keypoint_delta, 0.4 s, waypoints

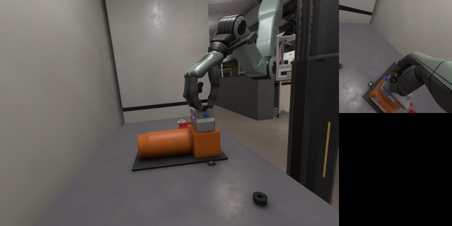R 104 75 486, 0 100 1, -96 0 -28, 21, tips 20 35 149, 31 75 150, 9 75 150, -13 49 80. Camera 260, -2 19 98, 100 10 0

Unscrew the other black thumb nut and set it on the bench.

R500500502476500506524500494t502526491i498489497m499488495r500500496
